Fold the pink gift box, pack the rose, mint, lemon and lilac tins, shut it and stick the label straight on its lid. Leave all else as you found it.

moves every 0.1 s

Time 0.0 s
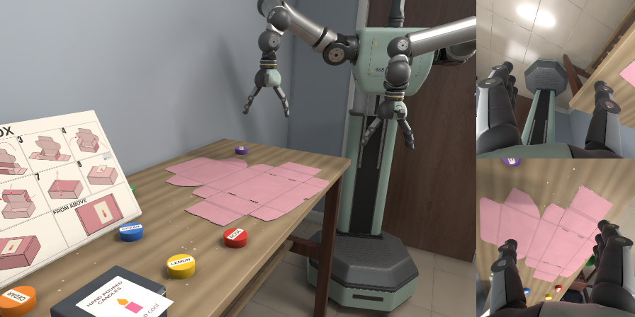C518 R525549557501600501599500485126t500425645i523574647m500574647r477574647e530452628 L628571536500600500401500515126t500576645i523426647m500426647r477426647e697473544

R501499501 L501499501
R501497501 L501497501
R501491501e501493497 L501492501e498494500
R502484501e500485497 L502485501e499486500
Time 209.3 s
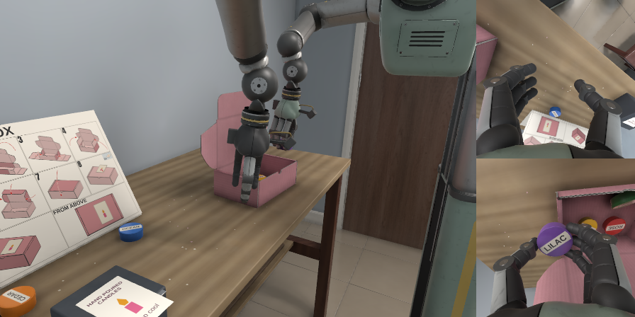C518 R536569524492600506442500419047t500466645i523525647m500531647r477518646e565467585 L503572432489599500498500400062t500541645i523461647m500461646r477462646e495463370

R476502452
R479507457
R482514466
R488526480500500501500
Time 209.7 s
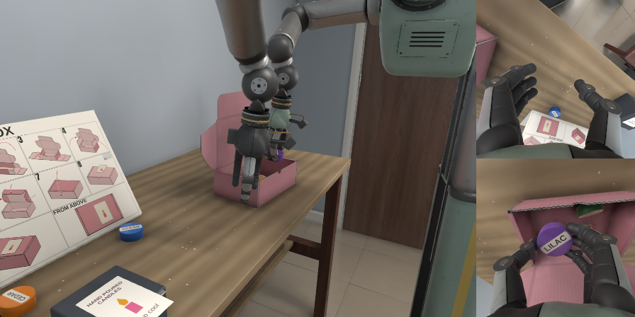C518 R528573508492599506442500419047t500466645i523525647m500531647r477518646e548470568 L503572431489599500498500400062t500541645i523461647m500461646r477462646e495463370

R495536493
R499542500
R500541502
R501531502
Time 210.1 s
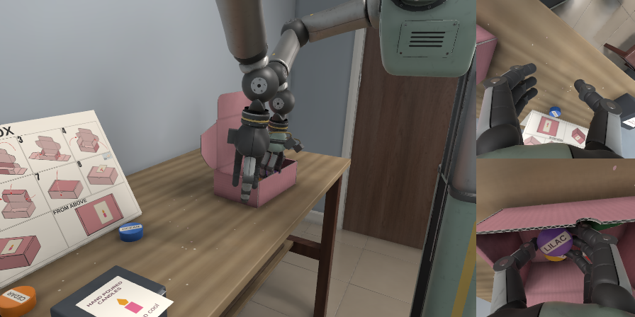C518 R526590506492599506442500419047t500466645i523525647m500531647r477518646e548482564 L503572432489599500498500400062t500541645i523461647m500461646r477462646e495463370

R501519501t500508498i500495499m500495499r500498499 L501499500
R502510501t500503500i500498500m500499500r500501501
Rt500501500i500501500m500501500
Rt500501500m500502500r500504503
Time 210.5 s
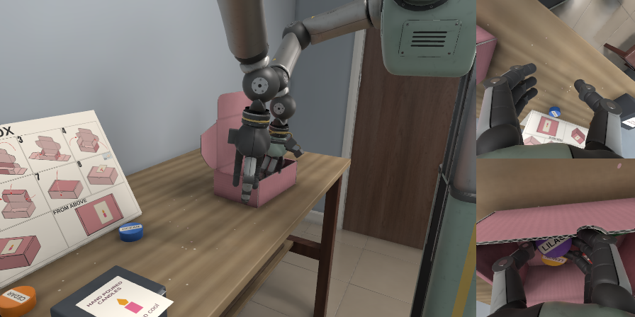C518 R525594506489599506442499419049t500464645i523525647m500531647r477515643e548485563 L503572431489599500498500400062t500541645i523461647m500461646r477462646e495463370

Rt500501500i500502500m500502500
R503507503t500500499i500502500m500502500r500506504
Rt500498500i500504500m500504500r500509505
Rt500495499i500509499m500507500r500517505
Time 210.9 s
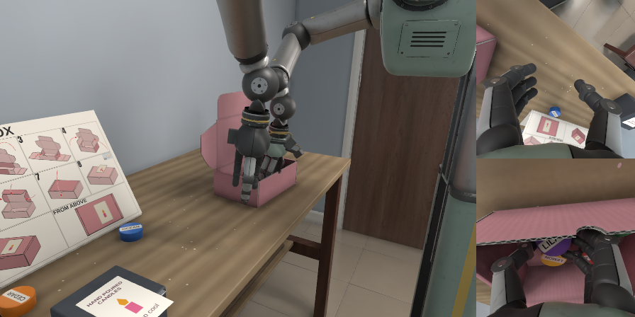C518 R525594505489599506442498419053t500462645i523528647m500533647r477514642e549485563 L503572431489599500498500400062t500541645i523461647m500461646r477462646e495463370

R504506503t500492500i500513499m500508500r500527506
Rt500494500i500509500m500505500r500532506
Rt500498500i500505500m500501500r500538505
Rt500501500r500524501
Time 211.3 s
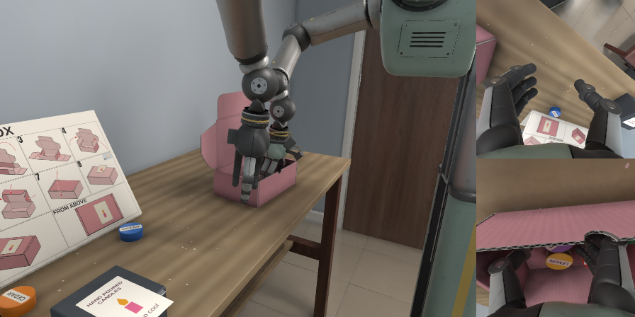C518 R526596506490599506442499419065t500457645i523539647m500539647r477541648e549486564 L503572431489599500498500400062t500541645i523461647m500461646r477462646e495463370

Rt500503500r500501499
Rr500490500
Rr500489500
hold
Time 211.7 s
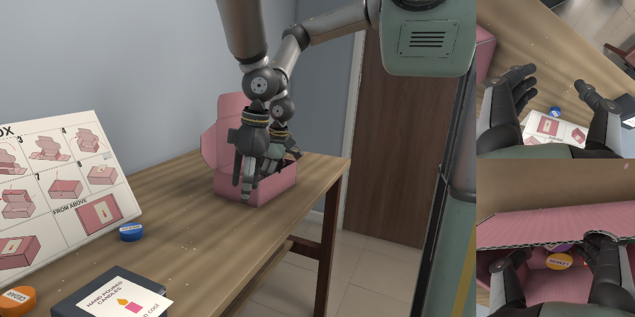C518 R526596506491599506442500419062t500459645i523539647m500539647r477541647e549486563 L503571431489599500498500400062t500541645i523461647m500461646r477462646e495463370

hold
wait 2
R501500501
hold
hold
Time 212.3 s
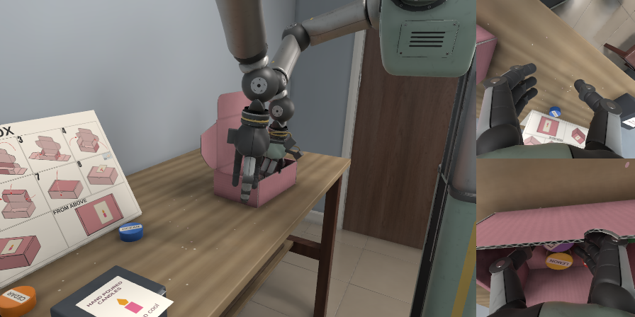C518 R526596506491599506442500419062t500459645i523539647m500539647r477539647e549486564 L503572431489599500498500400062t500541645i523461647m500461646r477462646e495463370

hold
R502483500
R502467500
R502460500
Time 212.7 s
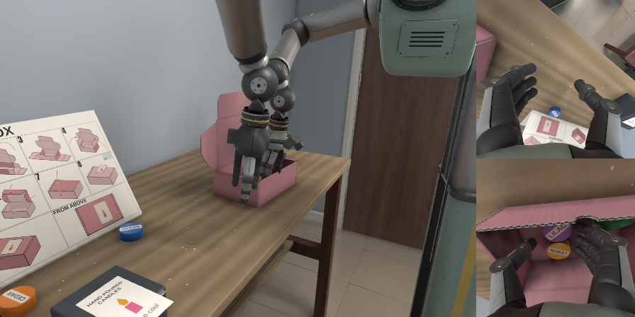C518 R526587506491599506442499419062t500459645i523539647m500539647r477539647e549482565 L503572431489599500498500400062t500541645i523461647m500461646r477462646e495463370

R502461499e496475503
R501461498500500499500e492464499
R502464499e493464497
R502477500
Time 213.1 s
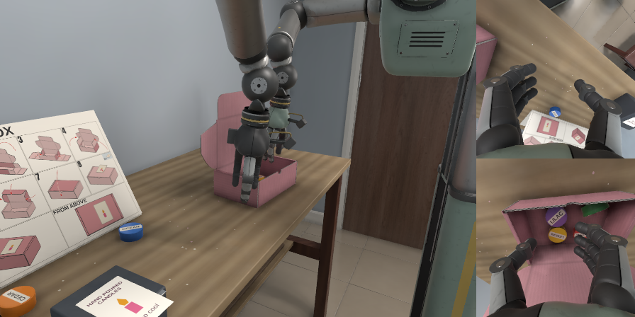C518 R526571506491599506442500419062t500459645i523539647m500539647r477539647e546468566 L503572431489599500498500400062t500541645i523461647m500461646r477462646e495463370

hold
hold
hold
R501499500
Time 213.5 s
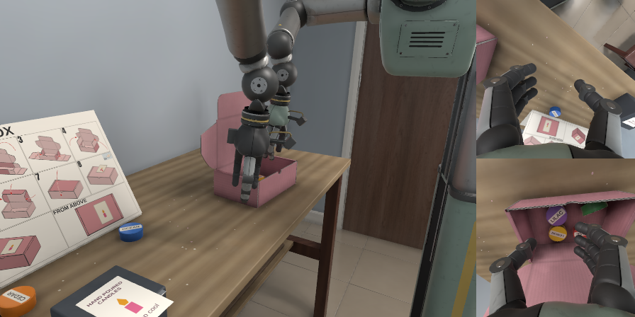C518 R527570506492599506442500419062t500459645i523539647m500539647r477539647e546467566 L503572432489599500498500400062t500541645i523461647m500461646r477462646e495463370

R501494500e500495499 L501494500e500495501
R501488500e500489500 L501487500e500488501
R502485500e500486499 L501484500e500485501
R502488500e500489500 L502488500e500489501
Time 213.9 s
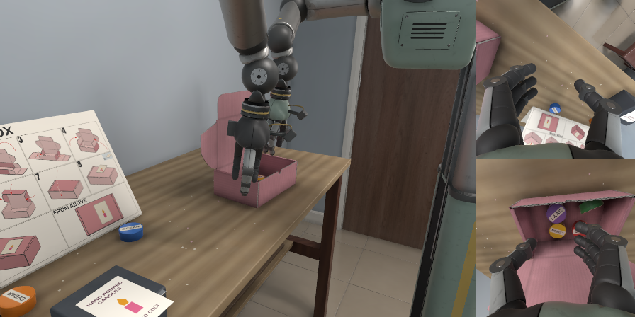C518 R527565506492599506442500419062t500459645i523539647m500539647r477539647e546462566 L503566431489599500498500400062t500541645i523461647m500461646r477462646e495459370

L502494501
hold
hold
hold
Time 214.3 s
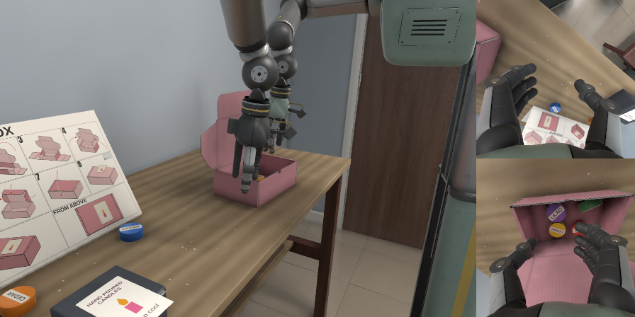C518 R526565506492599506442500419062t500459645i523539647m500539647r477539647e546461566 L503566432489599500498500400062t500541645i523461647m500461646r477462646e495457370

hold
B499500500
B490498498
L501499500 B476496495
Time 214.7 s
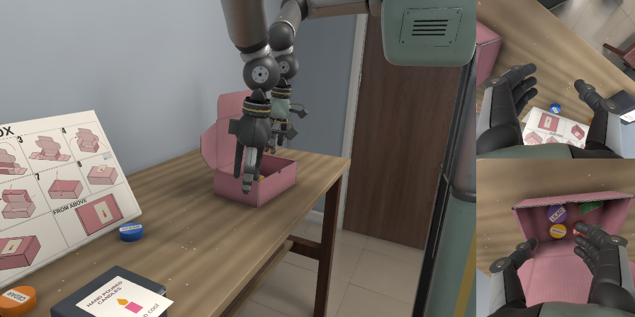C518 R527565506492600506442500419062t500459645i523539647m500539647r477539647e548461566 L504566432490599500498500400062t500541645i523461647m500461646r477462646e496457370

B462494492
R508496500 B451492490
B444490489
B444490489
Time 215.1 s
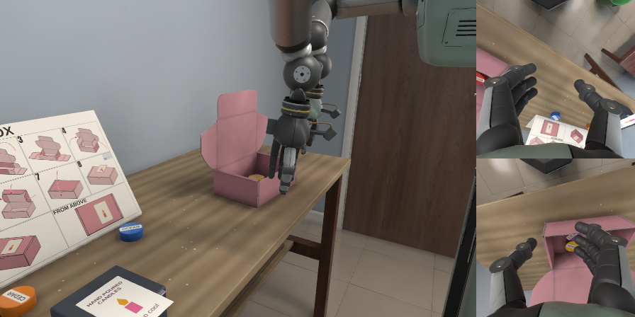C518 R553564504492599506439500421062t500459645i523539647m500539647r477539647e571461563 L527566430489599500494500400062t500541645i523461647m500461646r477462646e514457369

B451492491
B461494492
B474496495
hold
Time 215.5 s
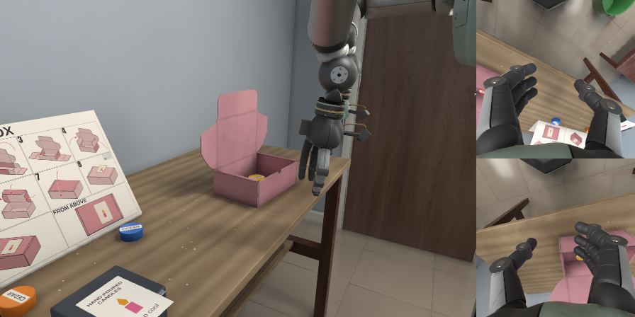C518 R569565502492599506437500422062t500459645i523539647m500539647r477539647e591461561 L542566429489599501492500400062t500541645i523461647m500461646r477462646e529457368

hold
hold
hold
hold
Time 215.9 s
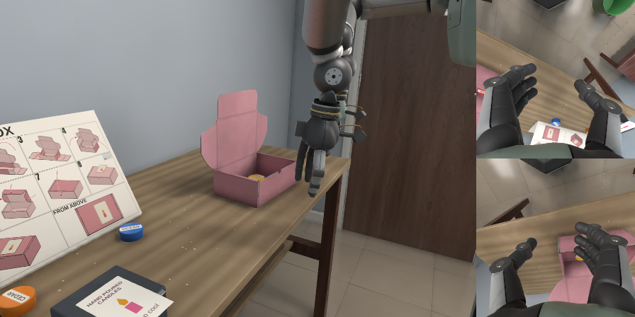C518 R567565502493600506437500422062t500459645i523539647m500539647r477539647e591461561 L540566429490599500492500400062t500541645i523461647m500461646r477462646e529457368

hold
hold
hold
hold
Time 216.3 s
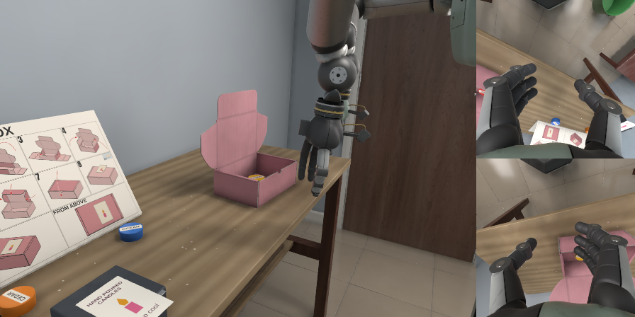C518 R568565502492599506438500422062t500459645i523539647m500539647r477539647e591461561 L541566429489599501492500400062t500541645i523461647m500461646r477462646e529457368

hold
R489491512503488501500t500502500i500498500m500498500r500498500 L488493511499512503500t500498500i500502500m500502500r500502500
R478483523507475501500t500505500i500495500m500495500r500495500 L476486522498525506500t500495500i500505500m500505500r500505500
R473480529508471502500t500508500i500491500m500491500r500491500 L471483528497530507500t500491500i500509500m500508500r500509500
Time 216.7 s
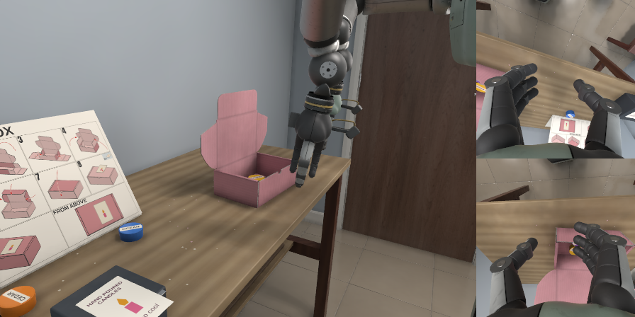C518 R561560508489599511458505409057t500461645i523536647m500536647r477536647e592457562 L533562435484599502469497405057t500539645i523464647m500463646r477464646e528455371

R473481529508471502500t500511500i500489500m500489500r500489500 L471484527497529506500t500489500i500511500m500511500r500511500e494487520
R473481528508471502500t500512500i500488500m500488500r500488500 L470484526497529506500t500488500i500512500m500512500r500512500e496486516
R473481527509471501500t500512500i500489500m500489500r500489500 L470484525497530507500i500507500m500508500r500507500e497488514
R473481527509471501500t500504499i500498499m500498499r500498499 L471484525498530507500t500496499i500502500m500502500r500502500e498489512
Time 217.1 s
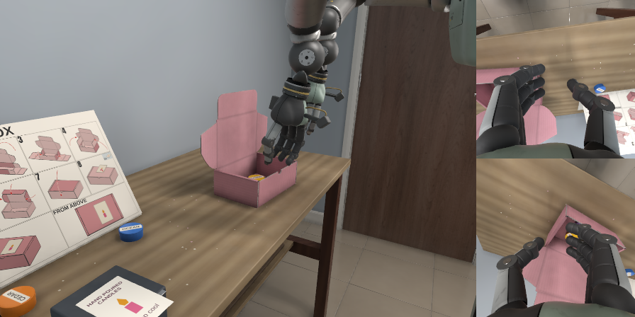C518 R550553519482597515494514401035t500472645i523525647m500525647r477525647e595448564 L521557445478597505436489424036t500528645i523475647m500474646r477475646e526450378

R473480527508470502500t500501500i500499500m500499500r500499500 L471484526498530507500t500499500i500501500m500501500r500501500e498490513
R473480528508470502500t500502500i500498500m500498500r500498500 L470485526497529507500t500497500i500504500m500503500r500504500e498491513
R473481529509471502500t500503499i500498500m500498500r500498500 L470484526497529507500t500498500i500501500m500501500r500501500e499490511
R473481528509471502500t500507498i500497499m500496499r500496499 L470484526498530506500t500494498i500503499m500503499r500503499e500489509
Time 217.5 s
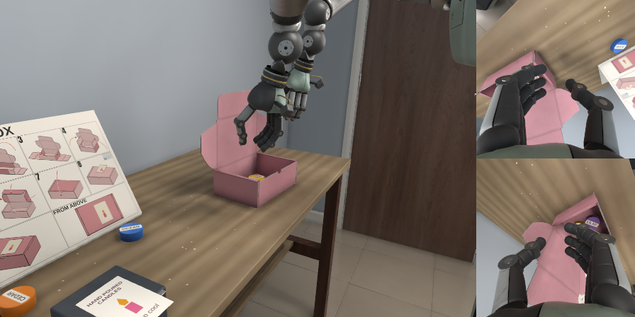C518 R538545532473595517536526411030t500475645i523523647m500523647r477523647e600441568 L507550457473595512411480460032t500526645i523477647m500476646r477477646e526445383

R473480528508470502500t500502500i500498500m500498500r500498500e513486508 L470484525498530506500t500498500i500502500m500502500r500502500
R473480528508470501500t500502500i500499500m500499500r500499500 L470484525497530507500i500501500m500501500r500501500
R475482525508473502500t500505499i500497500m500497500r500497500 L470485525497530507500t500496500i500503500m500502500r500502500
R485488516505483501500t500500501i500501500m500500501r500500501 L470485526498530507500t500499500i500501500m500501500r500501500
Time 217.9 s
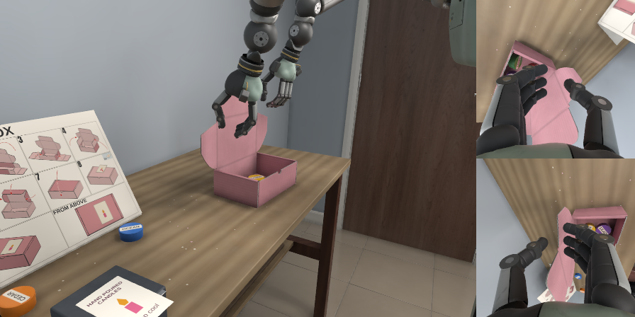C518 R525537544464592514569537438025t500478644i523521646m500521646r477521646e605435572 L494544468472594521405470504028t500523644i523478646m500478646r477479646e526441388

Ri500500501 L470484525498529507500t500497500i500502500
Rm500501500r500501500 L470484525498530507500t500501500i500499500
R501499499500500501500 L472485523498528506500
L483490514499517504500i500499500
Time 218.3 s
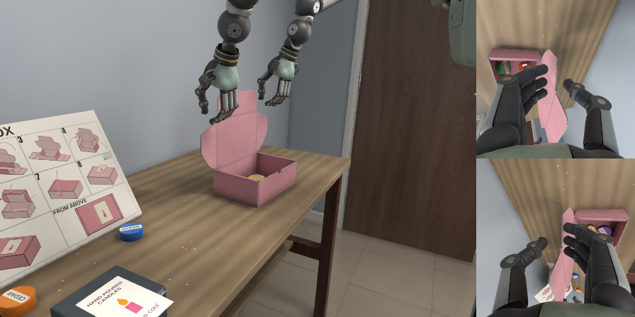C518 R524536545462592513572538442025t500478645i523521647m500520646r477521647e606435572 L479537480475592531420463547026t500522644i523479646m500479646r477479646e526438395

L495496505500506502500
Ri500500499 L501499499500501501500
hold
hold
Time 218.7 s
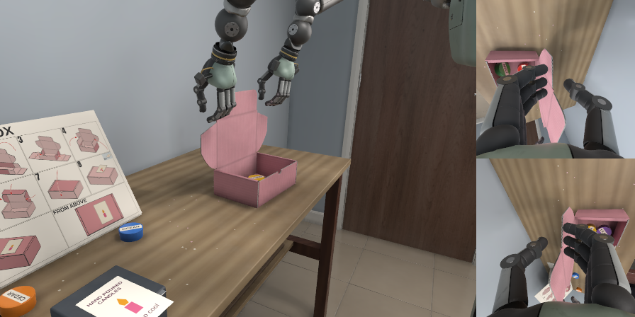C518 R524536545462592513572538442025t500478645i523521646m500521646r477521646e606435572 L479536481475592531422462549026t500523644i523479646m500479646r477479646e526438396

hold
hold
L502499500
hold
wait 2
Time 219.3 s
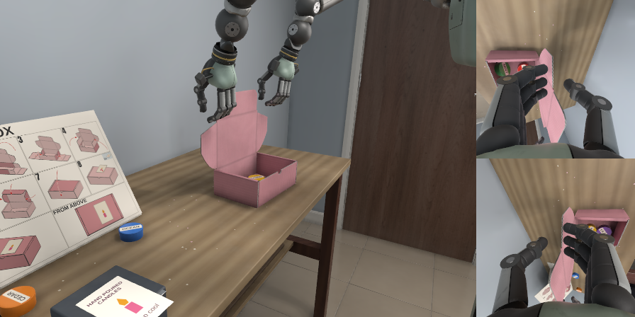C518 R524536545462592513572538442025t500478645i523521646m500521646r477521646e606435572 L479536481475592531422462549026t500523644i523479646m500479646r477479646e526438396

L507502498499488499500t500505500i500496500m500496500r500495500e500499510
L513505498498476498500t500508500i500492500m500492500r500492500
L516506499498472498500t500511500i500489500m500489500r500489500
L515506499498471498500t500512500i500488500m500488500r500488500
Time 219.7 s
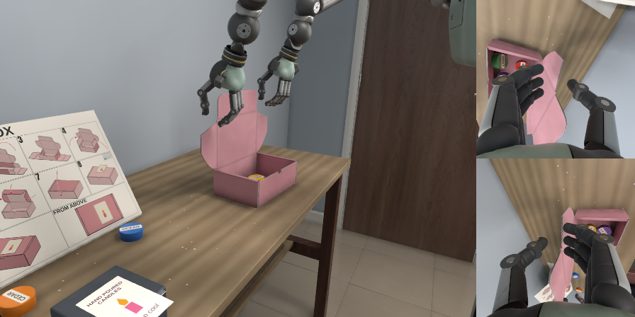C518 R524536545462592513572538442025t500478645i523521646m500521646r477521646e606435572 L483538480469593522410464526039t500529645i523473646m500472646r477473646e526438400

L514507498498471498500t500512500i500488500m500489500r500488500
L513509499498471498500i500492500
L513511499498471498500
L514512500498471497500e503511533
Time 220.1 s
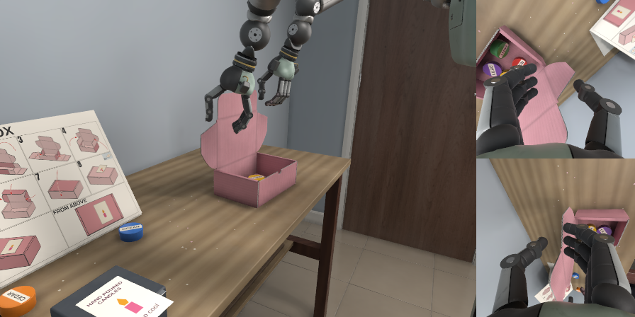C518 R524536545462592513572538442025t500478645i523521646m500521646r477521646e606435572 L488542479466594505407467486059t500539645i523462647m500462646r477462646e526442411

L515514502498471497500
L515516503498471498500
L518519504498471498500
L520522504498471498500e510519536
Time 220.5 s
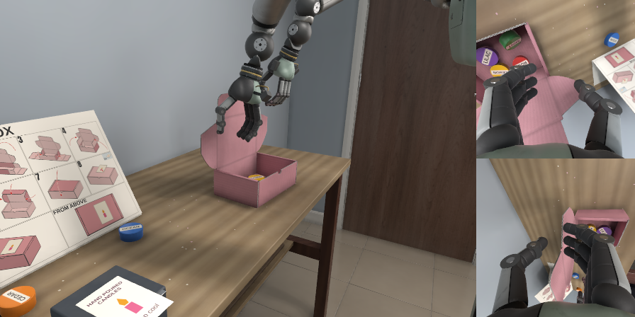C518 R524536545462592513572538442025t500478645i523521646m500521646r477521646e606435572 L495550481471595488420470448061t500540645i523461646m500462646r477461646e528449425

L523525505498472498500e514513539
L525528507498472498500e517518540
L527530509498472498500e518523539
R501499499 L529532510498473498500e521527536
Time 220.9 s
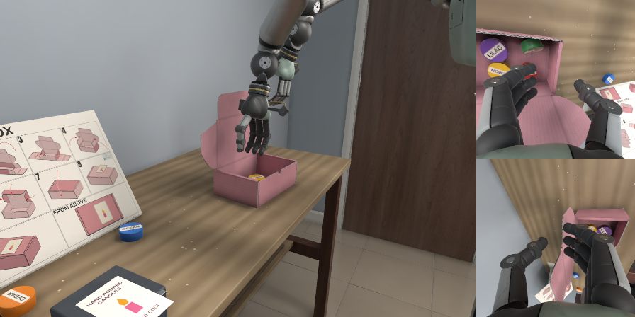C518 R524537545462592513572538442025t500478645i523521646m500521646r477521646e606435572 L507564484484595474452469418061t500540645i523461646m500462646r477461646e535456441

L531535510498475498500e523532532
L530532510499477498500e522534527
L519520505500486499500
hold
